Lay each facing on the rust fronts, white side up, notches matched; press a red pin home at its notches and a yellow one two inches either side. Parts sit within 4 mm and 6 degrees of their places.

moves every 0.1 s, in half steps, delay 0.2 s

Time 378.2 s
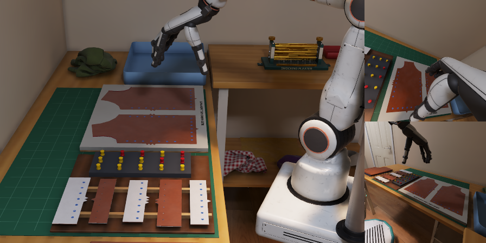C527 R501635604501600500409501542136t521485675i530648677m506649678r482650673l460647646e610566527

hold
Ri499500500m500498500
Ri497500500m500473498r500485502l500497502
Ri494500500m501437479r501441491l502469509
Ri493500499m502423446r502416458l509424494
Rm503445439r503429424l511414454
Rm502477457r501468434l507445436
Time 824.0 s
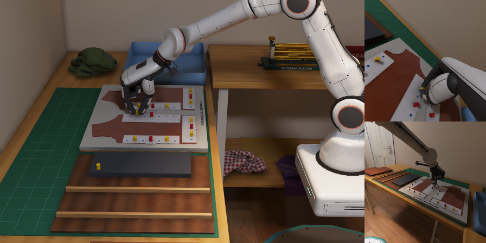C527 R464686633497599512400497500000t521552676i523579678m509564589r486561579l469559572e585579592

Rt500499500i499502500
Rt500499500i499502500
Rt500498500i499502500
Ri500502500
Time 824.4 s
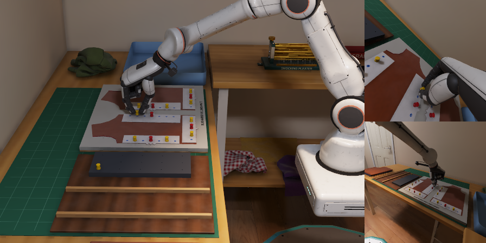C527 R464686633497599512400497500002t521550676i523581678m509564589r486561579l469559572e585579592

hold
Ri500502500m500498506r500498505l501498503
Rt500499500i499502500m500499506l501496505
R500492500496500498500i499502500m500498511r500496506l501497508
R500482500493500495500m499500507r500499507l500499505
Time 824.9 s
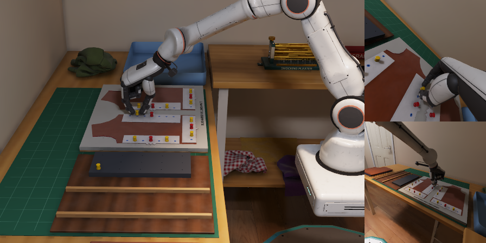C527 R464686633497599512400497500004t521548676i523584678m509563592r486559582l469558574e585579592

R506476503491500491500i500501500l501500503
R513476506489500491500m500500503r500500506l501500502
R519482506489502491500m500500503r500500503l501500502
R519490506489502489500m500500503r500500503l500500503
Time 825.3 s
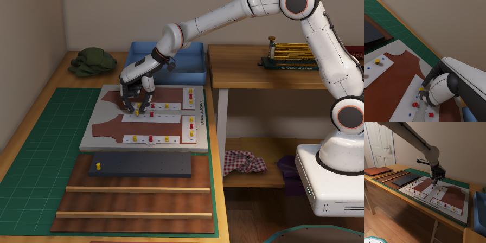C527 R465683633501600507400502500005t521547676i522586678m509562600r486558590l470556581e584579594

R514500504491500491500m500500503
R508510503m500500503l500500502
R504516500
R504524498
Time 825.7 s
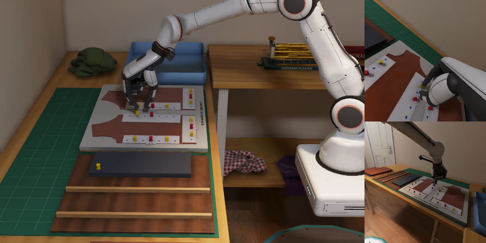C527 R468682633508600500400508500005t521547676i522586678m509562604r486557593l469555584e584580595

R504526498
hold
R506518499
Ri499503501
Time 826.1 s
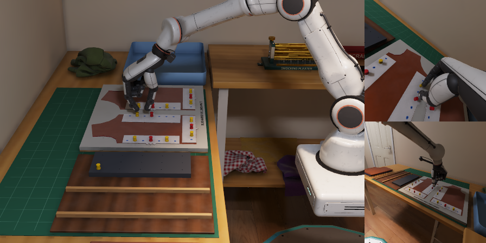C527 R468684633507600500400507500004t521547676i523584677m509562605r486557593l469555584e583581596

hold
R505512495i499504502
R502502484
R496490463500500498500i499504502
R487480440504500500500i499504501
